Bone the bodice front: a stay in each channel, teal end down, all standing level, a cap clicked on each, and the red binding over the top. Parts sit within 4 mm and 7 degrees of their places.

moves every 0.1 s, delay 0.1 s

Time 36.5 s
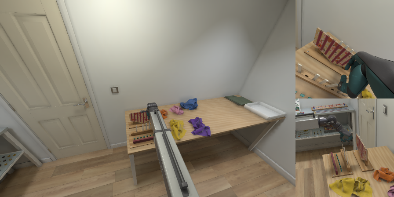C530 R504671441501600495485506599003t517532604i518564605m506536586r492531579l482532570e516620391

R506504495
hold
hold
hold
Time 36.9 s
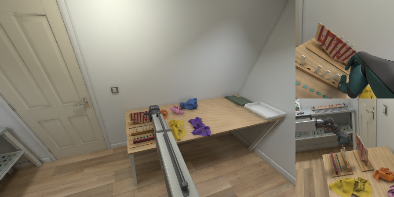C530 R506673438501600494485506599003t517532604i518564605m506536586r492531579l482532570e517621390

hold
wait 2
R500507500
R500515500
R500522500500500499500
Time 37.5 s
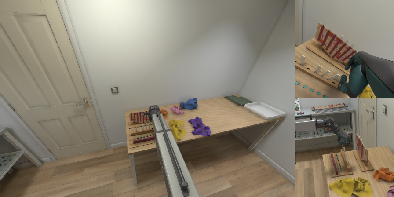C530 R506675438501600494485506599003t517532604i518564605m506536586r492531579l482532570e517624390

R501524501t500502500i500498500
R501520501t500505500i500495499
R500514500
R500507500i501495499
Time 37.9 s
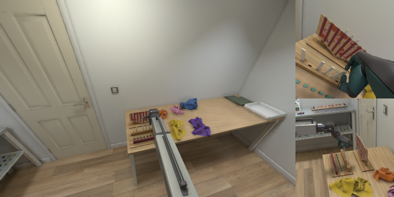C530 R506684438502600494485506599000t517535604i518561604m506536586r492531579l482532570e517631390

Rt500502500i501495499
Ri501496499
Rt500502500i500496499
Rt500503500i500497499
